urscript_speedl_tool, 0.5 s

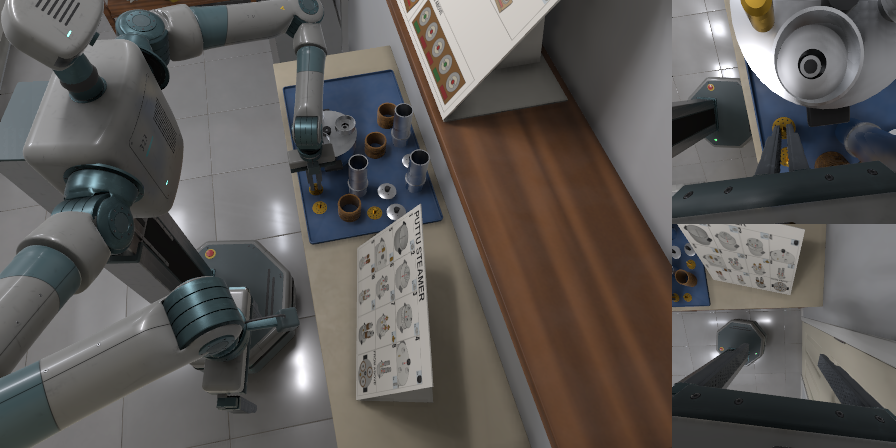R -162 735 141, 0 100 0, 1 0 -100, 128. L -105 1173 756, 1 100 0, 98 -1 20, 11. Base. Camera 1209, -3 88 47, 100 4 0

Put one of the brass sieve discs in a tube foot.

speedl(in_tool([0.000, 0.000, 0.000, 0.00, 0.00, 0.00]), a=5) # right
rq_move(0) # right
speedl(in_tool([0.100, -0.048, -0.177, 0.01, 0.00, 0.05]), a=5) # left
rq_move(255) # left
set_base([0.000, 0.000, 0.000])
